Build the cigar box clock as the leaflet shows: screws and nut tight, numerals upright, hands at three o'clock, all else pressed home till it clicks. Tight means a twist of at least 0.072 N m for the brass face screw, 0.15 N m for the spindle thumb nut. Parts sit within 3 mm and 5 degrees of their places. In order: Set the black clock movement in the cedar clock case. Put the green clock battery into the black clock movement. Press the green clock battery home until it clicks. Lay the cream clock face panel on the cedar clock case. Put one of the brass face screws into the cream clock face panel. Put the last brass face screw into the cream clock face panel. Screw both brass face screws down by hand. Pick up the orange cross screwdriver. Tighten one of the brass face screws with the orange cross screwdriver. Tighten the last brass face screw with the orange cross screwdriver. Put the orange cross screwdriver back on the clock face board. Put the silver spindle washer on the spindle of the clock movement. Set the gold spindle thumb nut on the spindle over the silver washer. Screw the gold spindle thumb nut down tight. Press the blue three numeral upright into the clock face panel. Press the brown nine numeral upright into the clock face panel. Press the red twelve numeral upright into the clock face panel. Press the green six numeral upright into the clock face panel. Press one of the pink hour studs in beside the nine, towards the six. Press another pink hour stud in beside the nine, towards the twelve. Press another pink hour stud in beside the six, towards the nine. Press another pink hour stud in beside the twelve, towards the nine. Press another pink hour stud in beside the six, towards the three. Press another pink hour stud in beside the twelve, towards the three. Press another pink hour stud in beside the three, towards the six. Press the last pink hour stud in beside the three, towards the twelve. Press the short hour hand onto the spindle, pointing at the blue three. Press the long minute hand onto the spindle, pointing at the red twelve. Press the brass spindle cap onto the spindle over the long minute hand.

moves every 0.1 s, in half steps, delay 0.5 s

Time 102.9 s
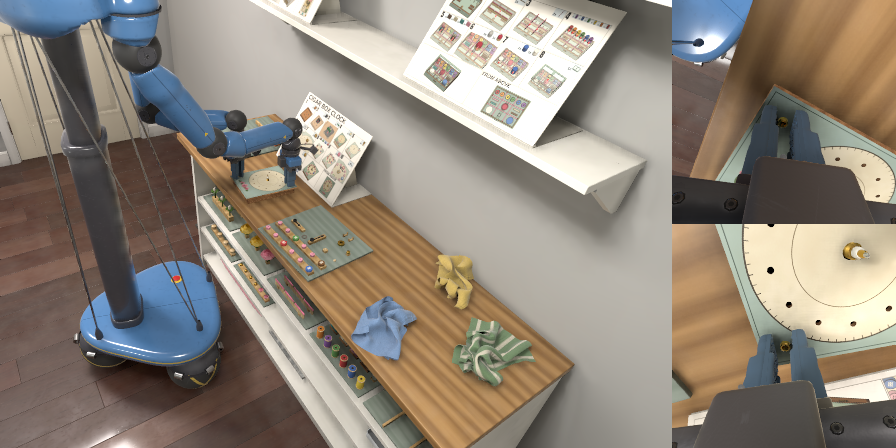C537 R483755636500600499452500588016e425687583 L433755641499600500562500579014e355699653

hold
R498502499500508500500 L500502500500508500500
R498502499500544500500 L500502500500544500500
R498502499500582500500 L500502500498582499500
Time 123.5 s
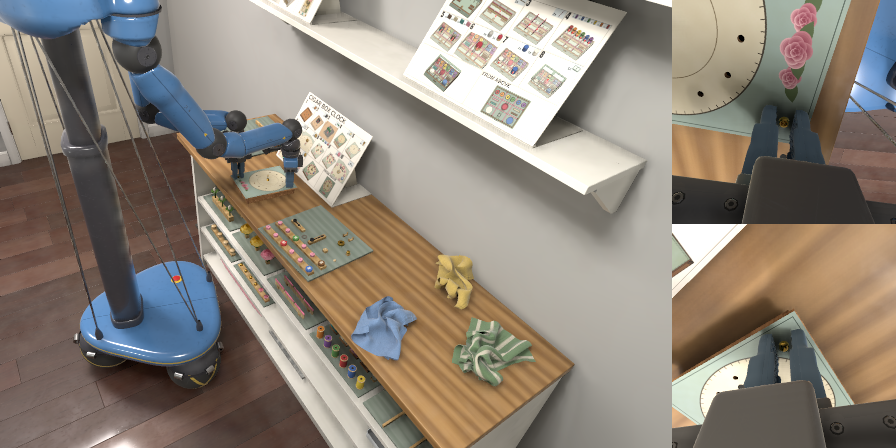C537 R483756636500600500543500410015e424687582 L434755642500600500433500426014e354699653

R500500500498480499500 L500500500500398500500
L500500500500398500500
L500500500500398500500
L500500500500398500500
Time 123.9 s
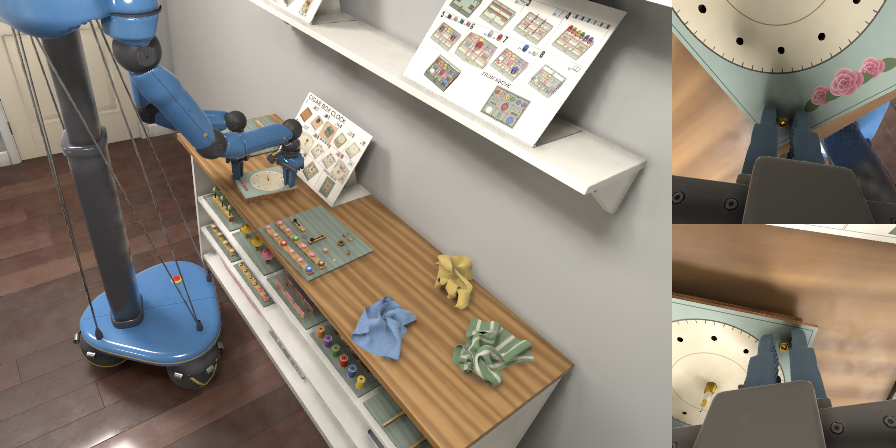C537 R483755636500600500593500464015e425687582 L433755642500600500505500400014e354699653

L500500500500398500500
L500498500498398499500
L500498500498398499500
L498500499500398500500
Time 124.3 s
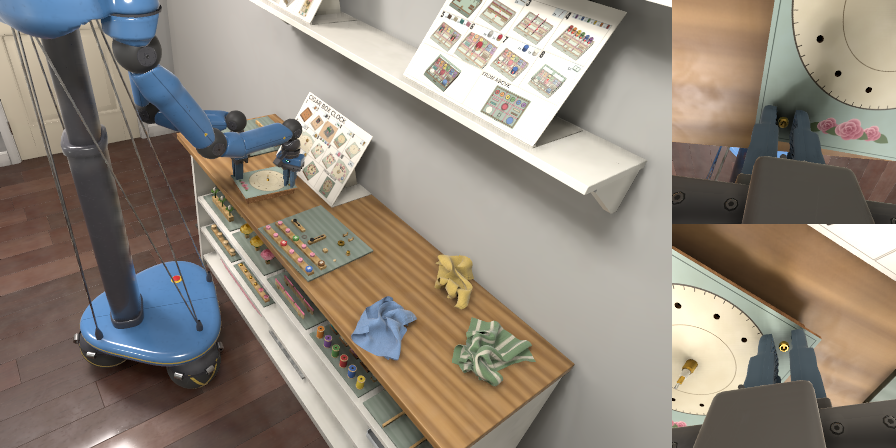C537 R483756636500600500596499472015e425687582 L434755642500600500574500433014e354699653

L498500499500398500500
L500500500500398500500
L500500500500406500500
L500500500500442500500
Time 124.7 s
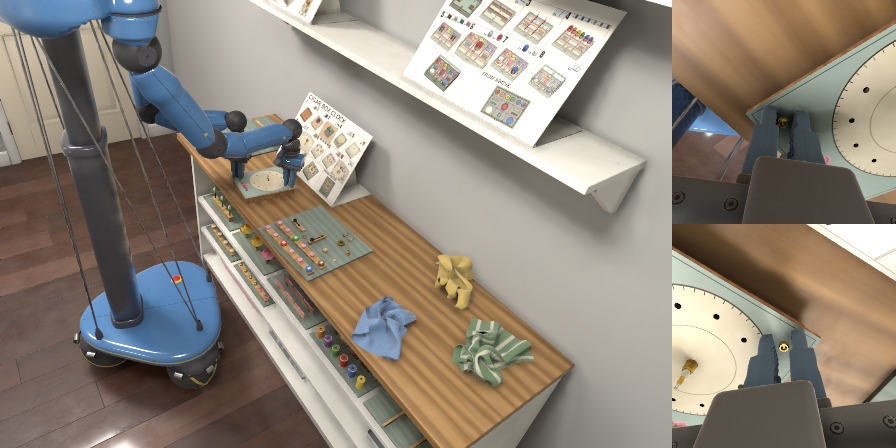C537 R483756636501600500596499472015e425687582 L434755642500600500600500496014e354699653

L500500500500480500500
hold
hold
R498498499 L500498500
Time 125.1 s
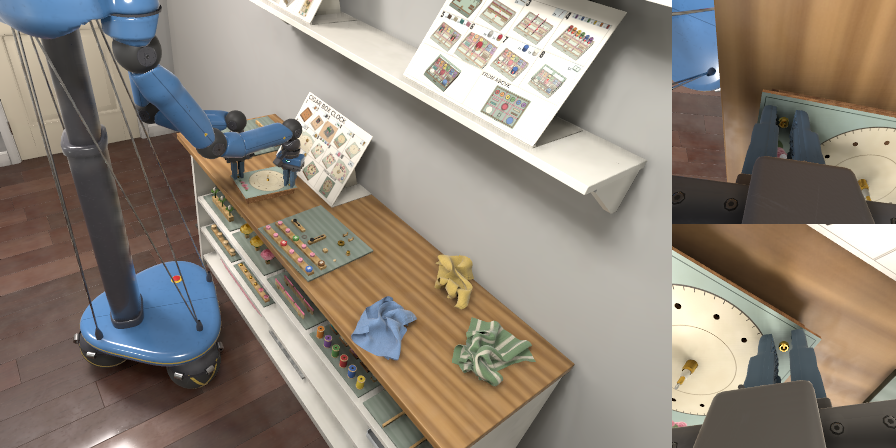C537 R483755636501600500596499472015e425687582 L433755642500600500574500567014e354699653

R499496497501500503485 L500496500500500500485
hold
R500500500
hold
hold
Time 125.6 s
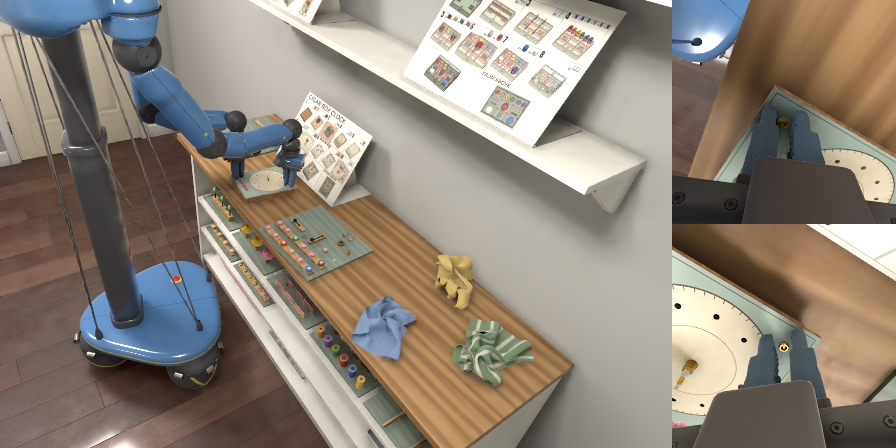C537 R483755636501600500596499472015e424687582 L433755642500600500562500579014e354699653

hold
hold
L500502500
R500502500500506500500 L500502500500508500500
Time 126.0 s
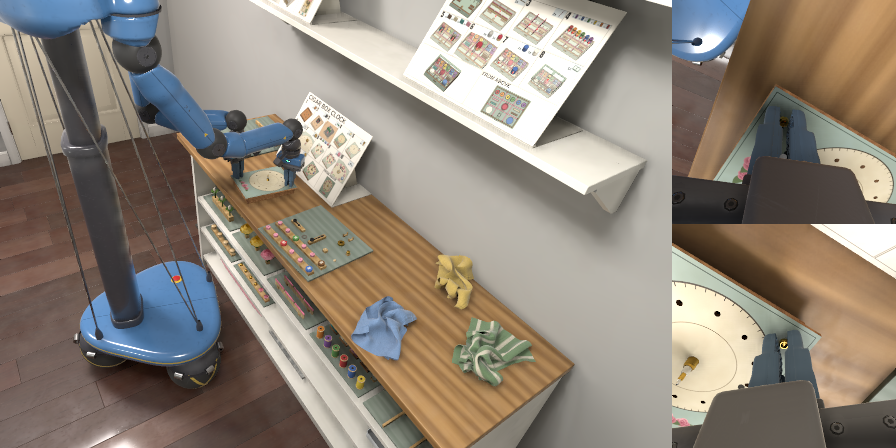C537 R483755636499600500596501472008e425687582 L433755642500600500562500579007e354699653

R500502500500544500500 L500502500500546500500
R500502500500584500500 L500502500500584500500
R500502500500602500500 L500502500500600500500
R500502500500606500500 L500502500500604500500
R500502500500606500500 L500502500500606500500
R501502498500606500500 L500502500500606500500
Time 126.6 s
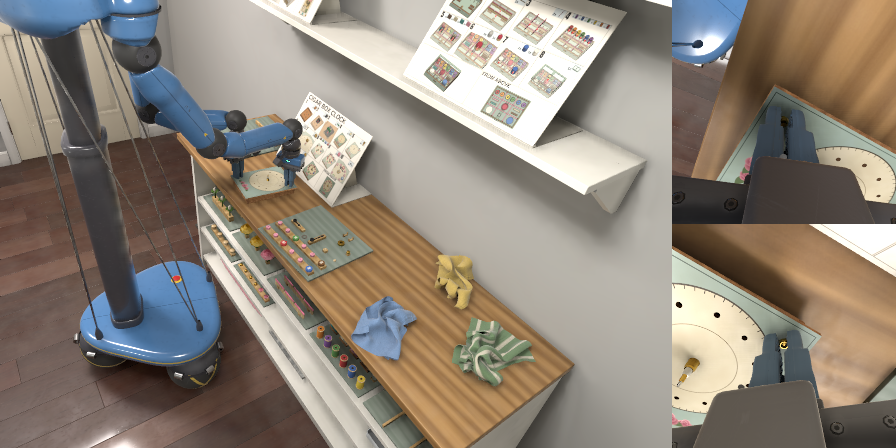C537 R483755636500600500587500451008e425687582 L433755642500600500579500562007e354699653

R501502498500606500500 L500502500500604500500
R501502498499606502500 L500502500500604500500
R501502498499606502500 L500502500502604501500
R501502498500606500500 L499502502502606501500
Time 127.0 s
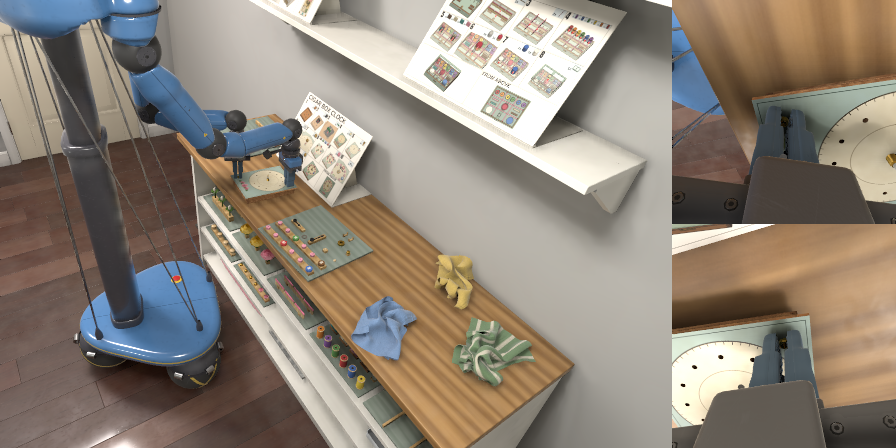C537 R483755636500600500525500403008e424687582 L434755642500600500599500487007e354699653

R501502498498606499500 L499502502500606500500
R501502498498606499500 L500502500500604500500
R501502498500604500500 L498502499502604501500
R499502497500604500500 L498502499502604501500
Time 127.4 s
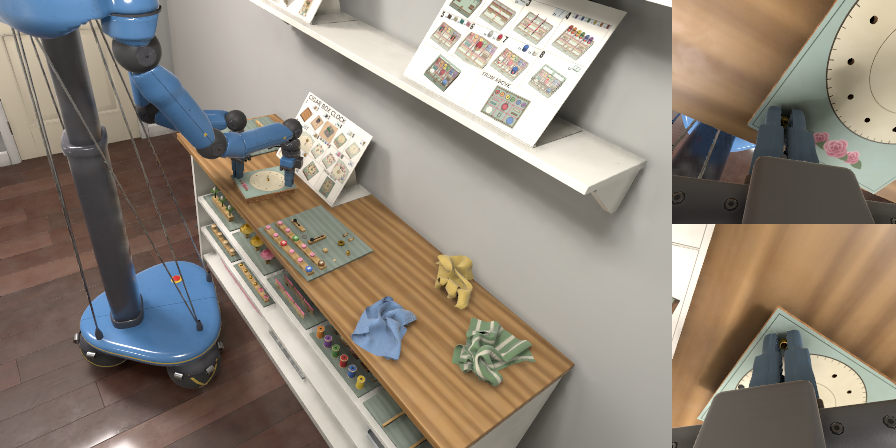C537 R483755636499600501447500415008e425687582 L434755642500600500560500420007e354699653

R499502497499606502500 L500502500500604500500
R498502499499598502500 L500502500500606500500
R498502499500560500500 L500502500500604500500
R498500499500520500500 L500502500500604500500
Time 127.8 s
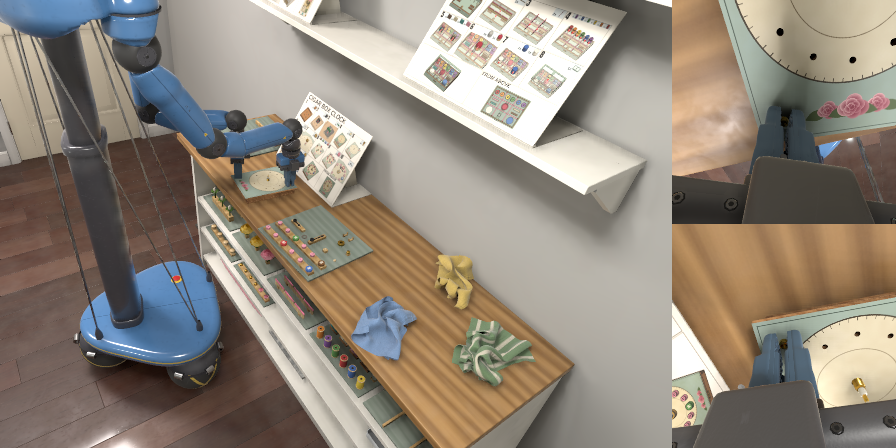C537 R483755636500600500402500479008e425687582 L434755642501600500484500401007e354699653

L499502502500604500500
L500500500502604501500
L500500500502604501500
L500500500500604500500
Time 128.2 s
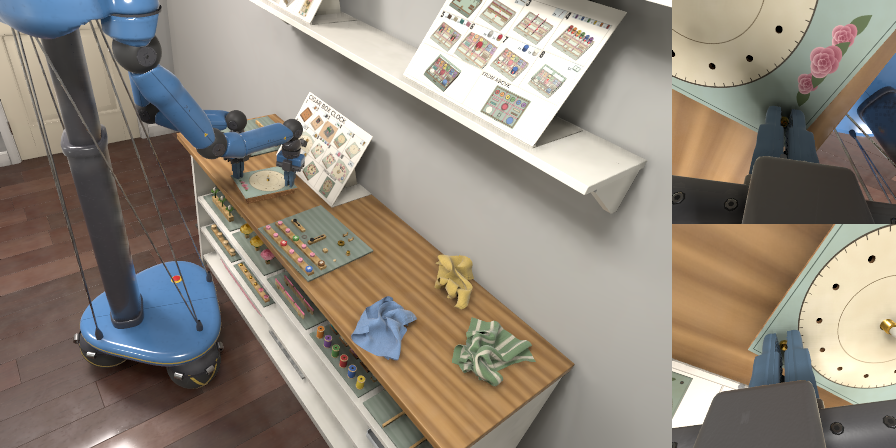C537 R483755636500600500406500535008e425687582 L434755642500600500424500435007e354699653

L500500500498604499500
R499500502500500500514 L500500500501596498514
R499500502500500500507 L500500500501560498507
L500500500500522500500
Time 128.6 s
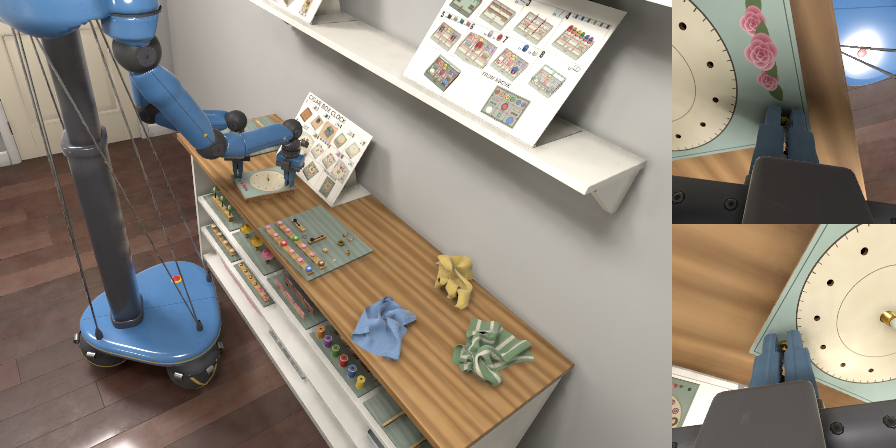C537 R483755635500600500407500536008e425687582 L434755642500600500400500509007e355699653

hold
R500500500
L500500500
hold
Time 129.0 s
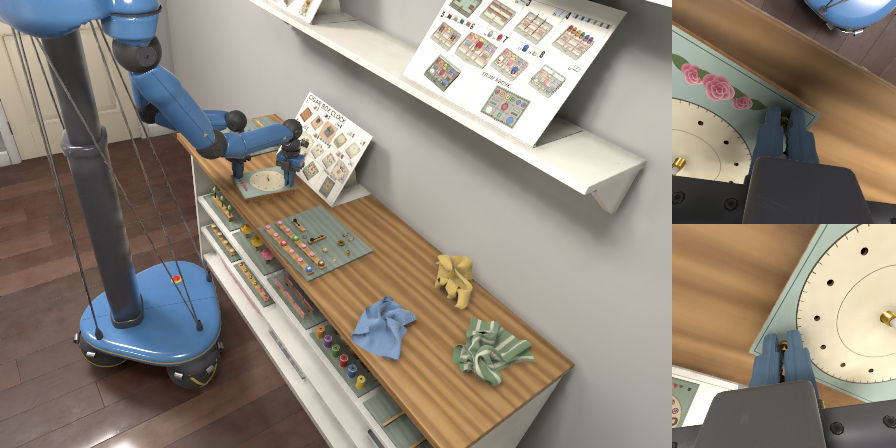C537 R483755636500600500407500536008e425687582 L434755642500600500426500567015e354699653

hold
R500490500 L500480500
R500480500 L500466500
R500476500 L500476500
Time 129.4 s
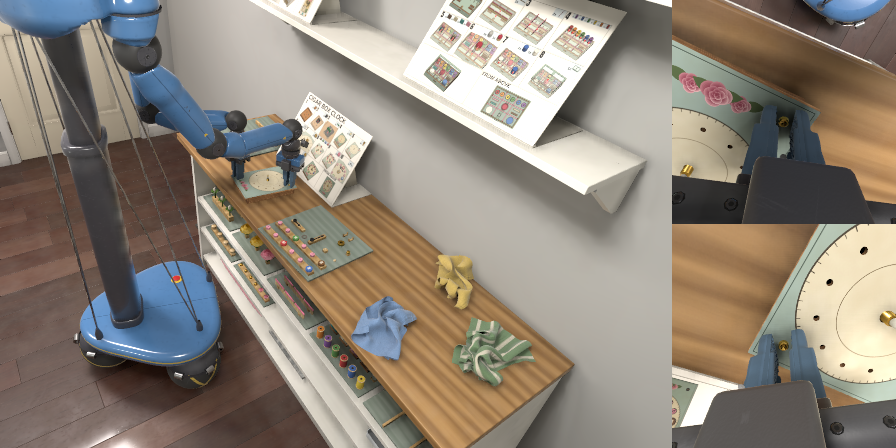C537 R483755636500600500407500536015e425687582 L434755642500600500427500569015e354699653

R498478499 L500492500
hold
R500498500
hold
hold
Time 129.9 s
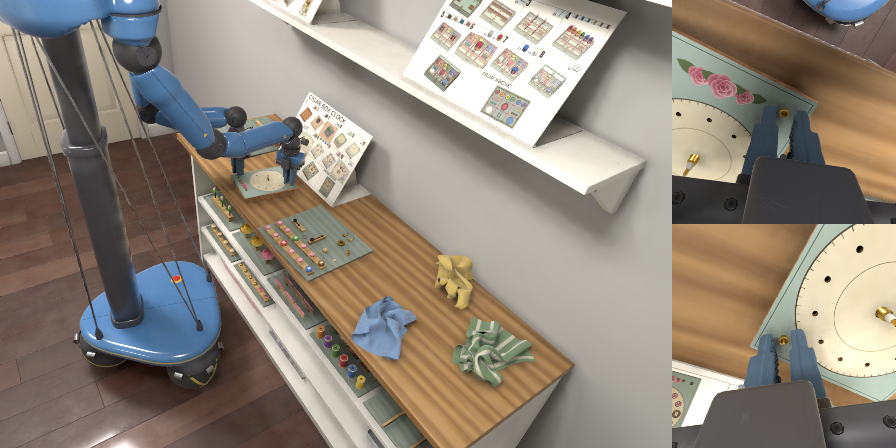C537 R483752636500600500407500536015e424687582 L434751642500600500427500569015e355699653

B500499500
B501491500
B502478500
B503469499
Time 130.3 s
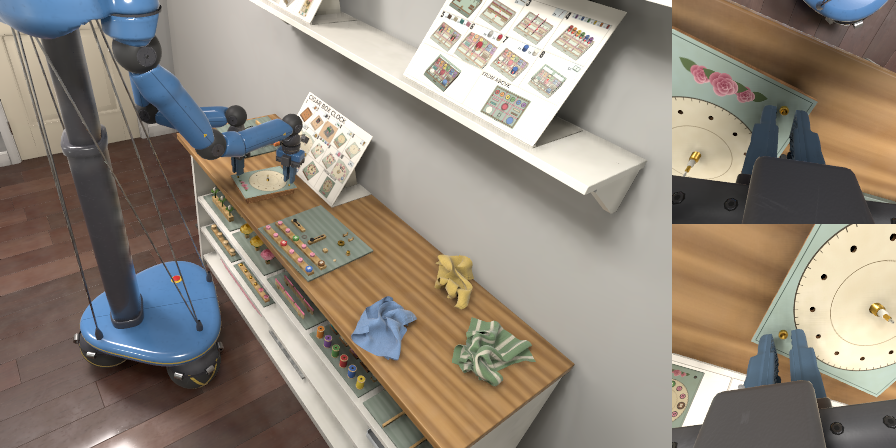C537 R483751636500600500407500536015e424687582 L434751642500600500427500569015e355699653

R504500489 B502470499
B501481500
hold
hold
hold
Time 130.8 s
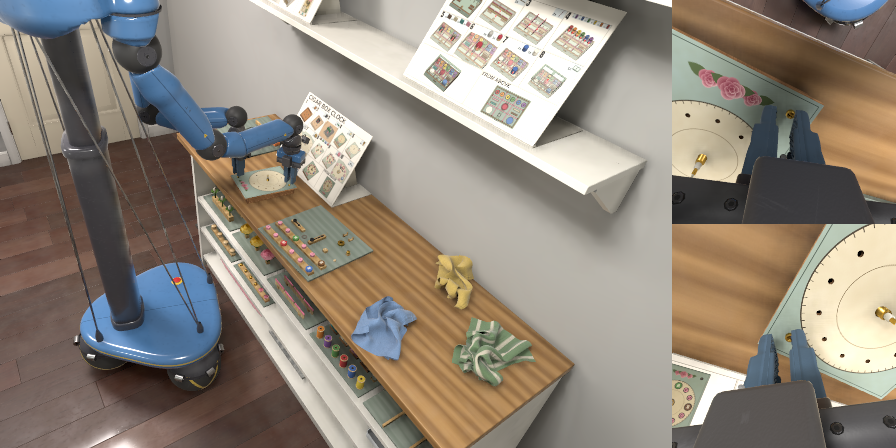C537 R486750629500600500407500536015e428687574 L437751635500600500427501569015e358699646

hold
hold
L504498489
hold
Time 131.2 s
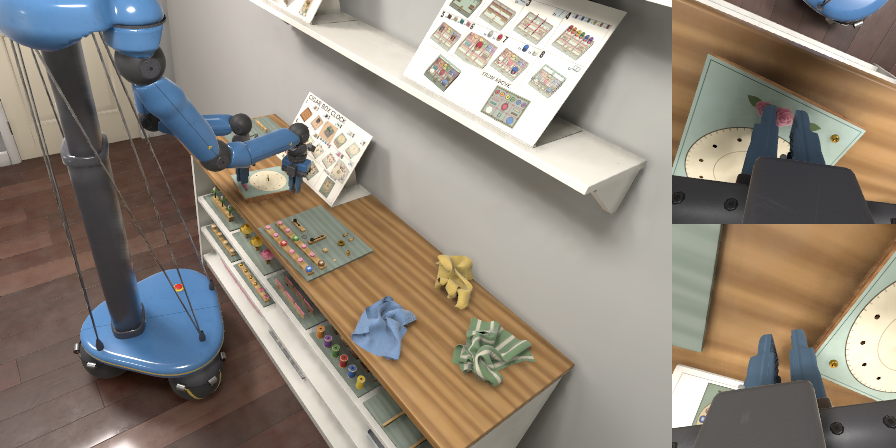C537 R489751621499600501407499536015e430687569 L440750628500600501428499569015e360699641

hold
hold
hold
R500500500500500500540 L500494500500500500531 B500500500
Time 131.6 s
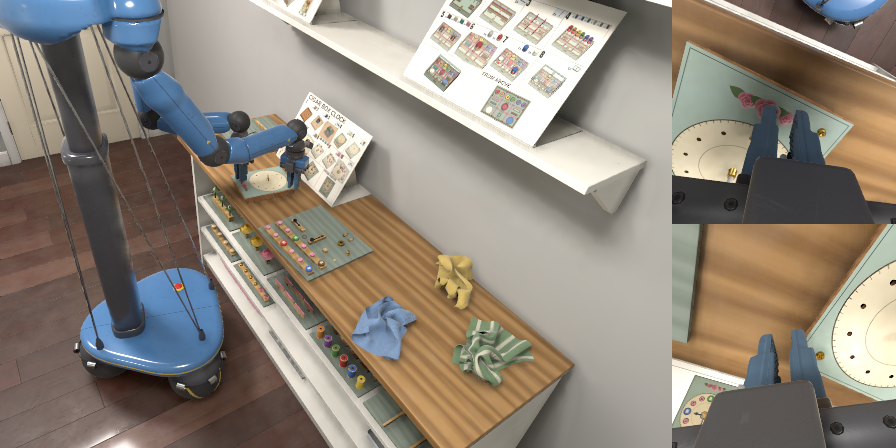C537 R488750624500600500407500536015e429687570 L439751631500600500427500569015e360699641

R501500496500494500540 L501490496500492500500
R501500496500458500540 L501492496500456500500
R501498498500420500540 L501498498500416500500
R499498502500402500528 L499500502500398500500
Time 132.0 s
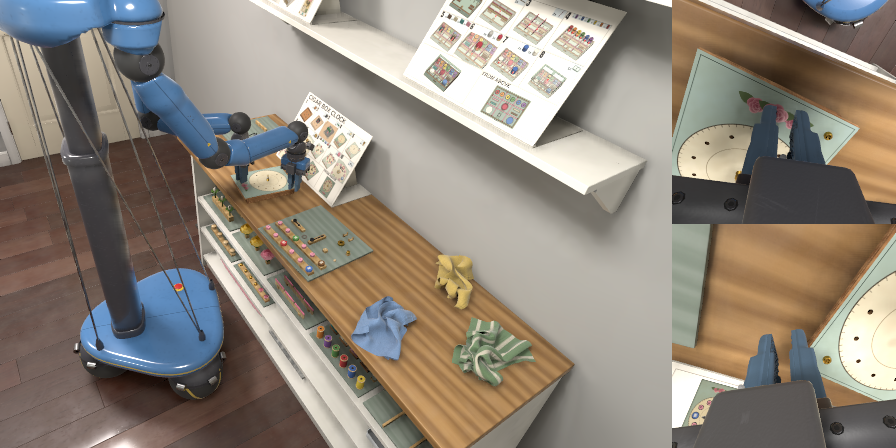C537 R488750624500600500407500536015e429687570 L439751630500600500427500569015e360699641

R499500504500400500500 L499500502500394500500
R499500502500400500500 L499500502500394500500
R499496497502406501500 L500500500500394500500
R493484491510434502500 L501500498500396500500
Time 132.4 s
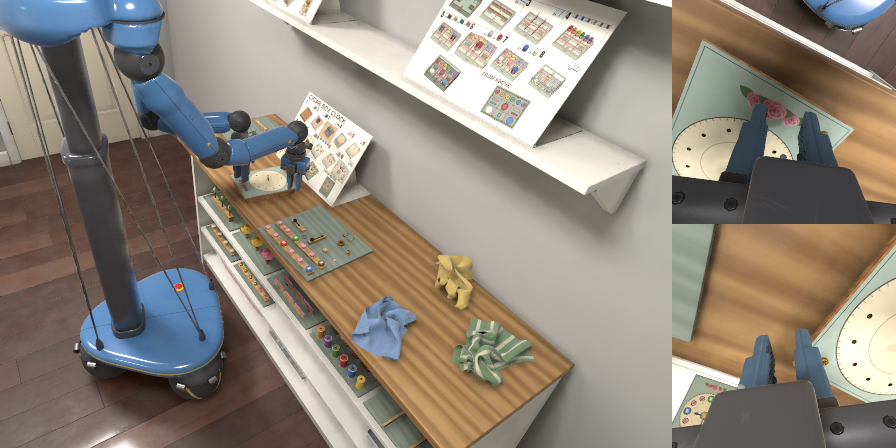C537 R488751623500600500401500514036e430687570 L439749629500600500413500550044e360699641

R486470484519462505500 L501498503500402500500
R482460481523472506500 L506498525500428500500
R481458482523474506500 L513500553500458500500
R481460482523474506500 L518500574500468500500
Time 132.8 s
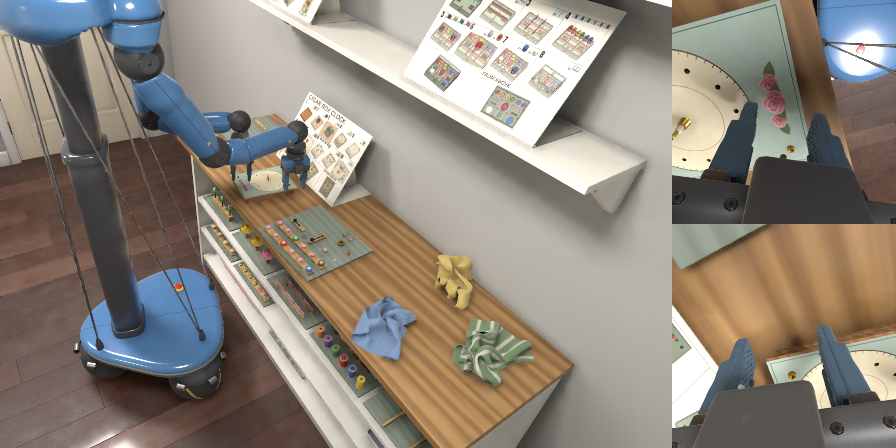C537 R488750624500600500419500442056e429687569 L439749630500600500404500471046e360699641

R483460483523474506500 L521500584500466500500
R485460484524474504500 L522500587500466500500
R483460483525474501500 L524500587502466501500
R483460483524474498500 L522500587502466501500
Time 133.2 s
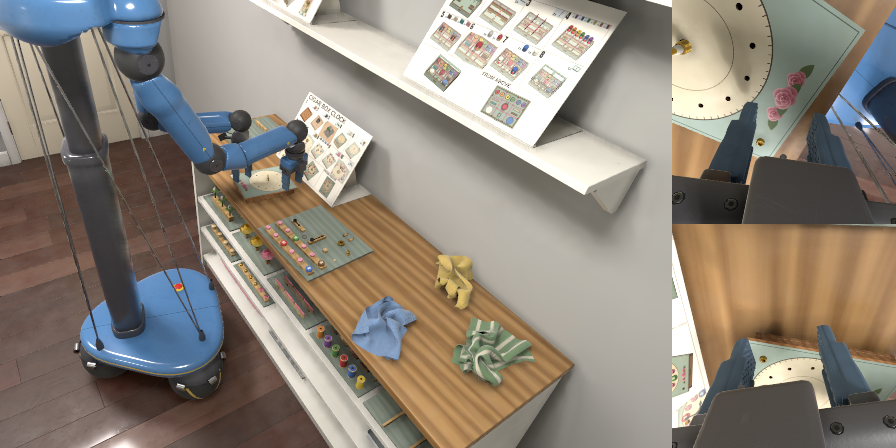C537 R485742620494599516443510418056e425692562 L440749636500600500442500419046e361699641

R483462481525472496500 L522498587503464499500
R485462484524472494500 L524498587501464498500
R485462484524474494500 L523500589500466500500
R486462484524474494500 L521500588502466501500
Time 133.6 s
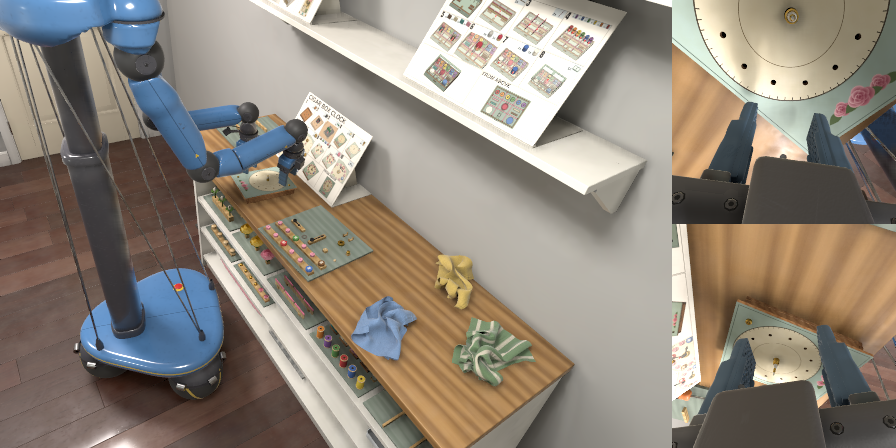C537 R481734617487594530458523412056e422694555 L445749653500600499462499407046e367699642

R486464484522474491500 L522500587502464501500
R486464484524476487500 L522500587500464500500
R485464484524476487500 L522498587500466500500
R485464484522474487500 L522498587502466501500
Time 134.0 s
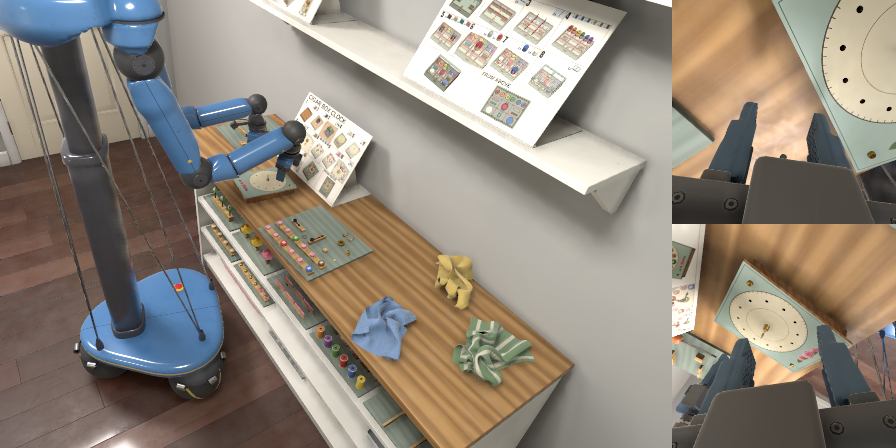C537 R478725613483588545478541411056e419696551 L450749672500600499489499401046e376698647

R486466484522476487500 L522498587503464499500
R488468485522478487500 L524500587503464499500
R488472487517480487500 L523500583500466500500
R493482491511488493500 L518506568500470500500
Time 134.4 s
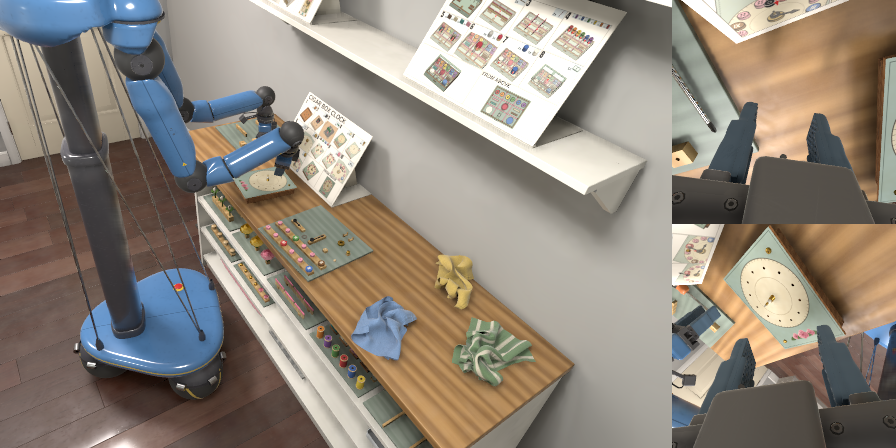C537 R475717609480580557499558418056e416697547 L455750692500600499517499401046e386695655

L511512551502474501500
L507508528503484499500
hold
L498500499500500500500
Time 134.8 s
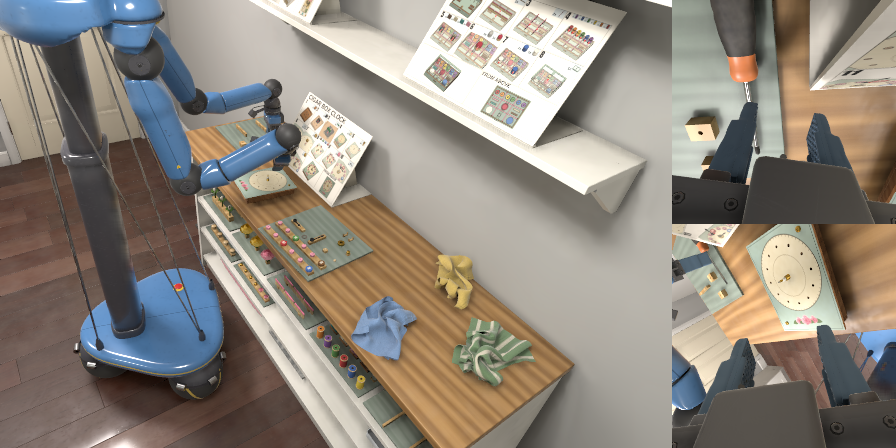C537 R472710605478572566520569431056e414697545 L460750711500600500543500410046e396688667

hold
hold
L502518494
L503536492500502500500
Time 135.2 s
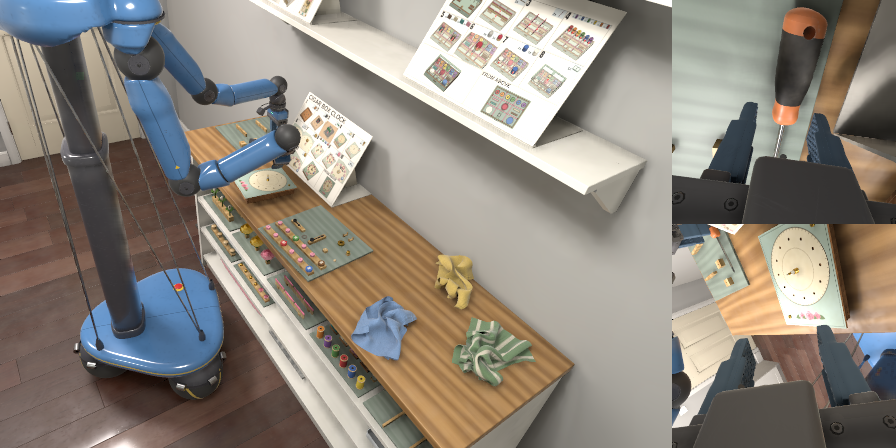C537 R471708605477570567523571433056e414697545 L462751721500600500557500418046e399685671

L502536494
L501526498
L498514499
hold
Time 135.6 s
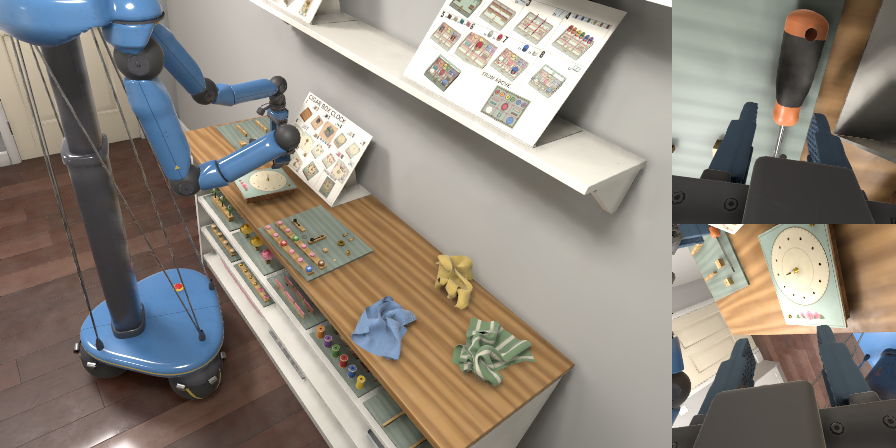C537 R471708605477570567523571433056e414697545 L462752720500600500556500417046e399685671

hold
L500498500500500500460
L500500500500500500460
L500500500500500500460
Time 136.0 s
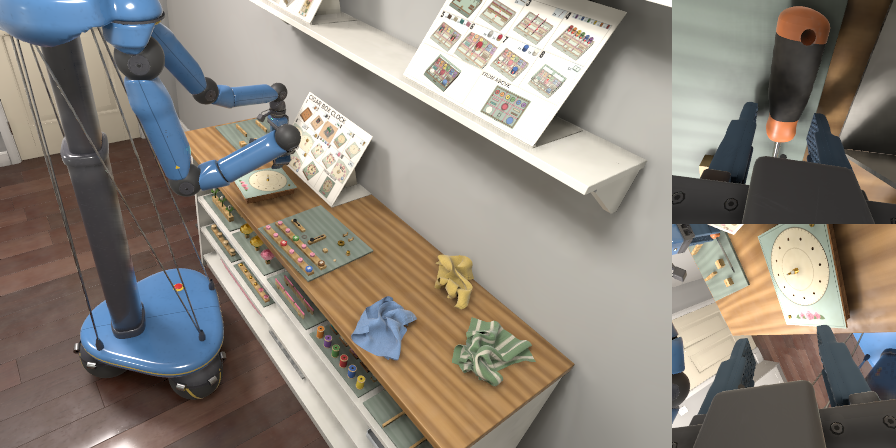C537 R471708605477571567523571433056e414697545 L462759719500600500556500417046e400684672

L500500500500500500461
hold
hold
hold
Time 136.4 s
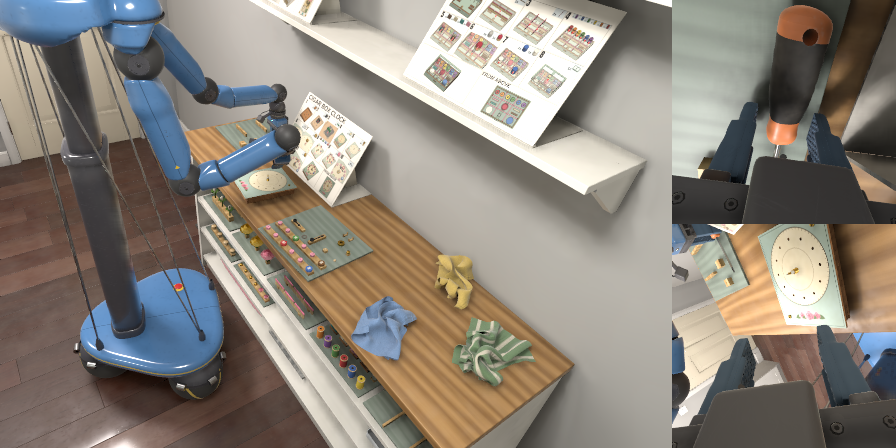C537 R471708605477571567523571433056e414697545 L462759719500600500556500417032e400684672

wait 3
R500494500 L500494500
R500484500e502484501 L500482500e499486497
R500468500e500466500 L501468498e499468497
R498454499e502458501 L501454498e499460497
R498448499e504458501 L498448499e497462497
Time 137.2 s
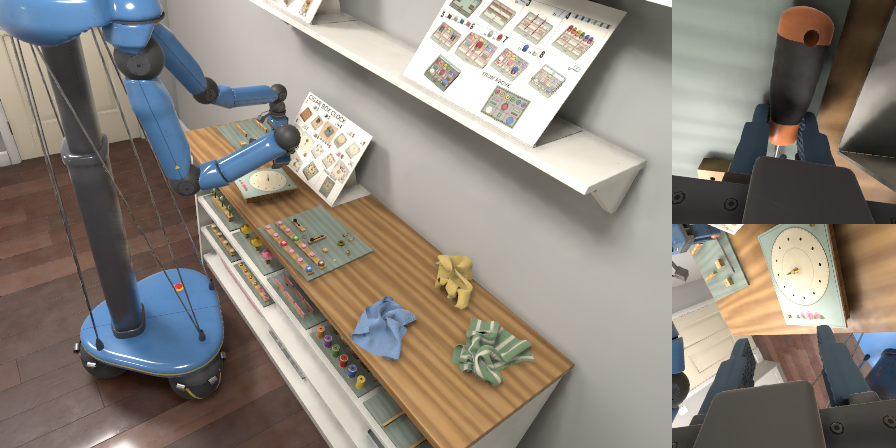C537 R471708605477571567523571433056e414697545 L462759719500600500556500417027e400684672

R498454499e504460501 L498452499e496462499
R500462500e500460500 L500460500e500462500
R500464500e500462500 L500462500e500462500
R500462500e500462500 L500462500e498462499
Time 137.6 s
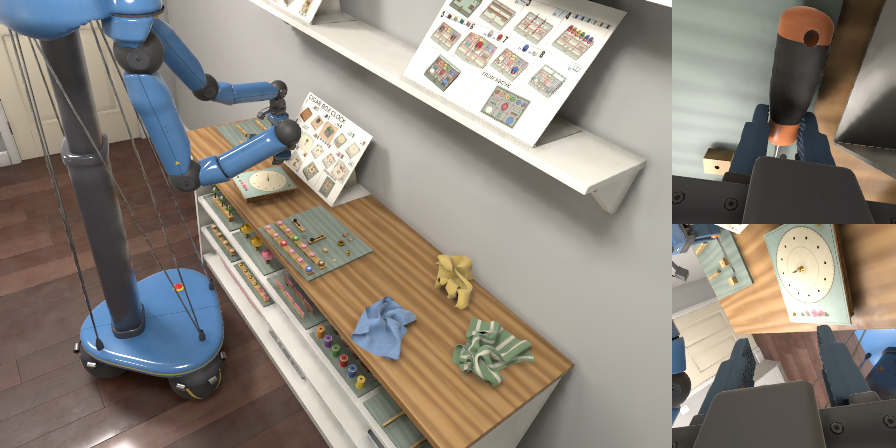C537 R471702605477571567523571433056e415692545 L462753719500600500556500417027e400679671

R500466500e498462499 L500466500e500462500
R498478499e494466498 L500478500e502462501
hold
hold
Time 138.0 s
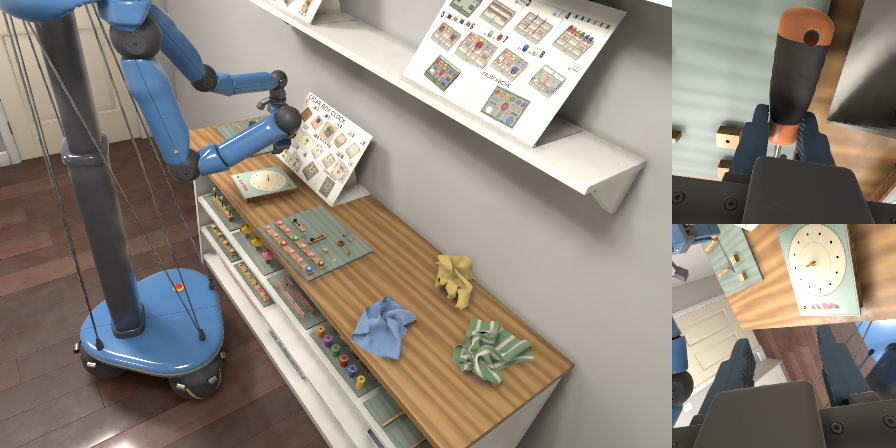C537 R471691605477571567523571433056e415683545 L462742719500600500556500417027e400670671

hold
hold
hold
R496510511 L473490482
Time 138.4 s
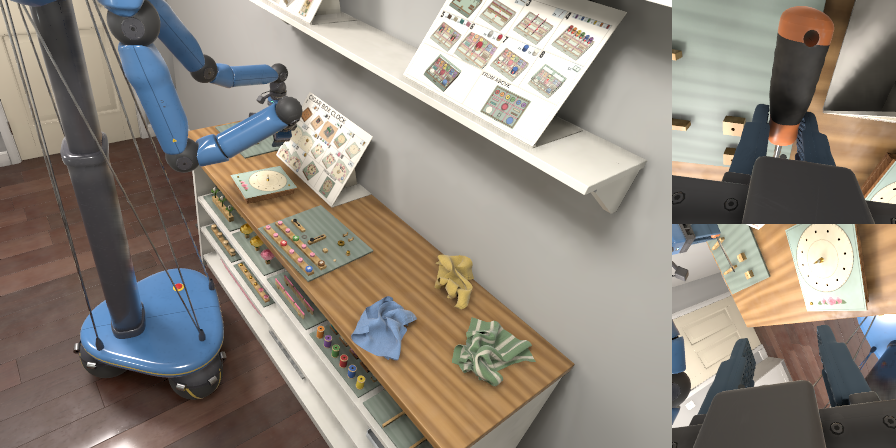C537 R471687605476571567523571433056e414676545 L462738719500600500556500417027e400663672

R493520521 L446482461
R490522522498498499500 L427478448
R489518519 L417474440500502500500
R493512512 L423474432499508497500
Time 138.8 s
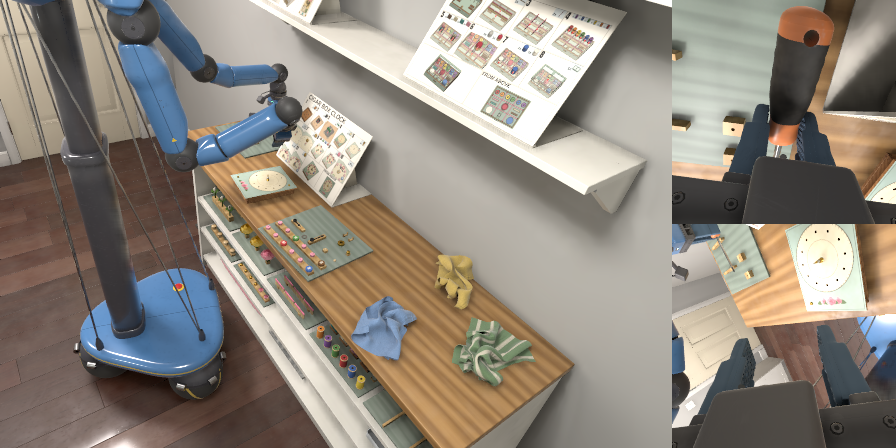C537 R471688605477571567523571433056e414677545 L462738719500600500556500417027e400663672

L440476425496516494500
L468480429492526493500
L493484438490532492500
L509486446491534490500
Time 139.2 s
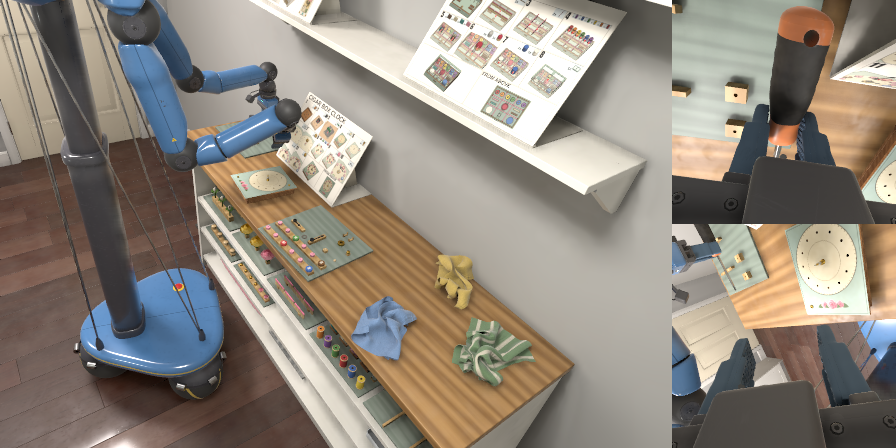C537 R470692610476571566524570433056e413677545 L448734709501600500555500417027e384673660

L516488450491536488500
L518488451491534488500
L518488451491534488500
L518488451492534487500
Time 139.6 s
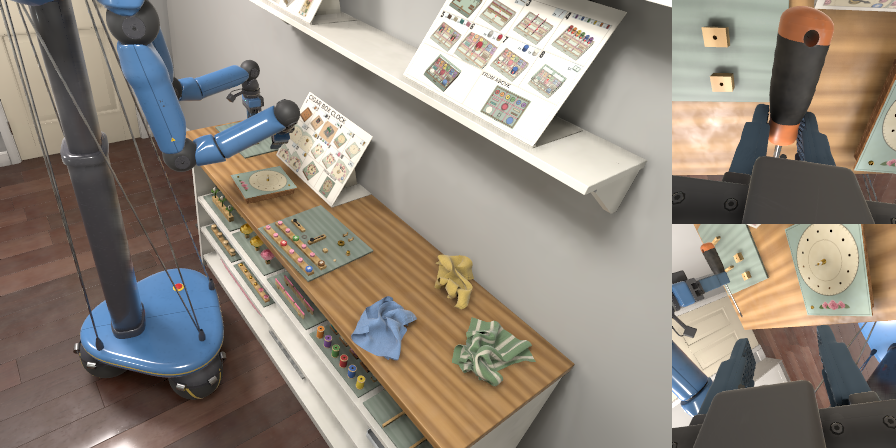C537 R469693610476571566524570433056e413677545 L440729694506600495539493408027e372677650

L518488451492534487500
L518488449492534487500
L518486451492534487500
L518486451493534485500
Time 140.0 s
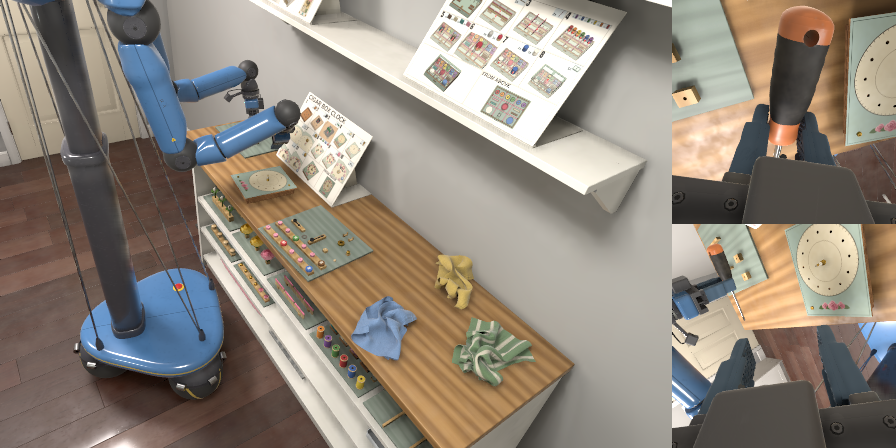C537 R470693610476571566524570433056e413677545 L444727683512598487512485402027e370678647

L518488451493532485500
L518488451493532485500
L516486450493532485500
L517486449493532485500
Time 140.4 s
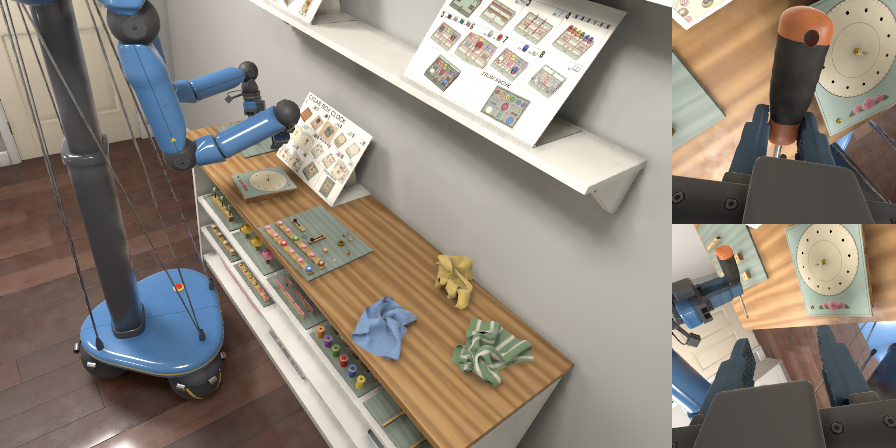C537 R470693610476571566524570433056e413677545 L448724672517596477484480403027e369678646

L518488451493532485500
L518486451493534483500
L516486450493532483500
L516486450493532483500
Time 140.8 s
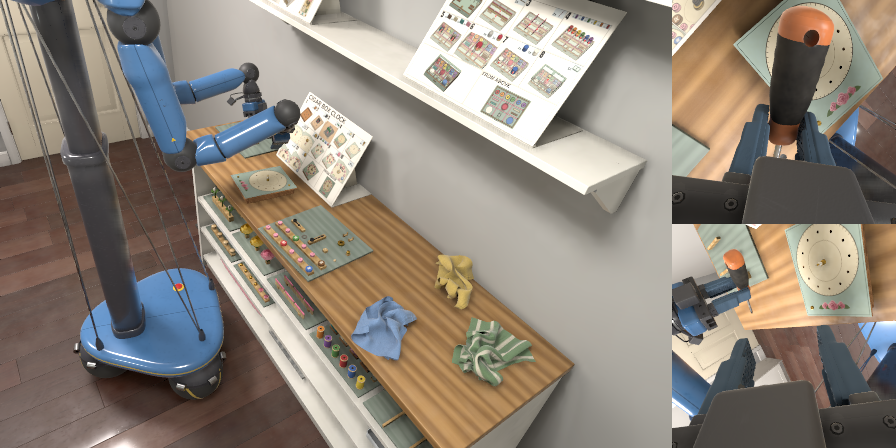C537 R470693610476571566524570433056e413677545 L452722661522592467458479412027e368678645

L516486450492532482500
L517486449492530480500
L518486451492530480500
L516486450492530480500
